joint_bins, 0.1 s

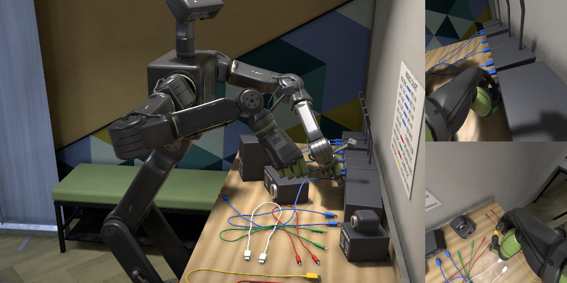R joints 123 96 -110 125 -109 74 -83, 419 -395 289, 29 47 -83, 59 -77 -23, 5, tips 18 32 106, 18 62 107, 7 43 74, -10 41 66, -21 39 59. L joints 79 5 -116 67 -122 93 -4, 562 119 33, 42 5 -91, 9 -100 -2, 2, tips 14 -37 105, 18 -63 110, 6 -45 63, -11 -44 56, -23 -42 51. Torso joints 460. Base. Camera 452 -1556 794, -20 92 -35, 98 21 0

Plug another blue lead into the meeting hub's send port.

128 128 128 128 128 128 128 13 128 128 128 128 128 128 128 128 128 128 128 128 128 128 128 128 128 128 128 128 128 128 8 128 129 128 128 126 128 128 128 128 128 128 128 128 128 128 128 128 128 128
